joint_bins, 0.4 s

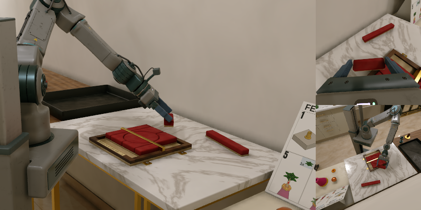R joints -12 54 -59 124 -23 -6 -93, 414 -398 89, 6 -74 -67, -100 -9 0, 98. Torso joints 504. Base. Camera -1009 -481 515, 96 8 -27, 10 -99 4

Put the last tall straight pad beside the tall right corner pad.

140 131 132 117 153 192 156 218 128 128 128 128
